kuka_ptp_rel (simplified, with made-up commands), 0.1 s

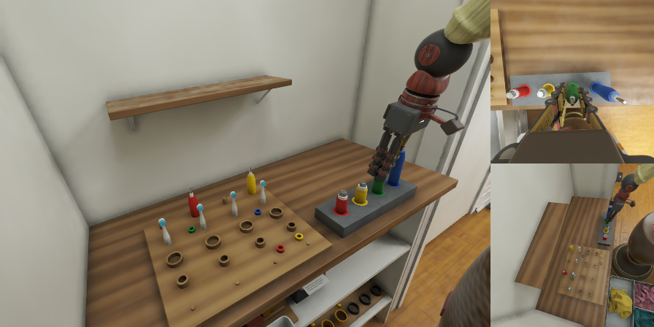R joints 13 -18 36 123 2 27 -4, 411 -84 107, 20 -4 -98, -18 -98 0, 24. Torso joints 181. Base. Camera 220 510 432, 70 -54 -47, -64 -76 -7

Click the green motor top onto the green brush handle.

GRIP(0.0)
